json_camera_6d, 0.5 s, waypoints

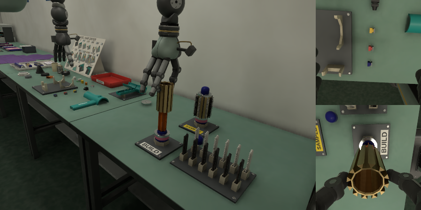R 23 -62 648, -5 93 37, -65 25 -72, 46, tips 0 -33 145, 23 87 142, 0 30 147, -23 78 145. L -498 -237 1111, -4 93 37, 71 29 -64, 126, tips 0 76 145, 23 -74 147, 0 -74 147, -23 -74 147. Base. Camera 404, 4 -93 -38
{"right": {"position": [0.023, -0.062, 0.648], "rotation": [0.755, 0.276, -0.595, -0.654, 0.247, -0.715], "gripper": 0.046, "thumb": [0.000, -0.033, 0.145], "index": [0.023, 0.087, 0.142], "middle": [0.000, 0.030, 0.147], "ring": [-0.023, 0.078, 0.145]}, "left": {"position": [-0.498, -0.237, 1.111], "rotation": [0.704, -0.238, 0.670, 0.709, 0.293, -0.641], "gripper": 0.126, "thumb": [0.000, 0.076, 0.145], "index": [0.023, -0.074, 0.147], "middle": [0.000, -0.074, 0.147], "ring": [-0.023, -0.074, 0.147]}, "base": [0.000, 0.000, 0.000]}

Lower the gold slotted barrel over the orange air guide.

{"right": {"position": [0.020, -0.005, 0.671], "rotation": [0.755, 0.277, -0.595, -0.654, 0.250, -0.714], "gripper": 0.031, "thumb": [0.000, -0.022, 0.143], "index": [0.023, 0.089, 0.140], "middle": [0.000, 0.013, 0.143], "ring": [-0.023, 0.077, 0.145]}, "left": {"position": [-0.498, -0.237, 1.111], "rotation": [0.704, -0.240, 0.669, 0.709, 0.293, -0.641], "gripper": 0.126, "thumb": [0.000, 0.076, 0.145], "index": [0.023, -0.074, 0.147], "middle": [0.000, -0.074, 0.147], "ring": [-0.023, -0.074, 0.147]}, "base": [0.000, 0.000, 0.000]}
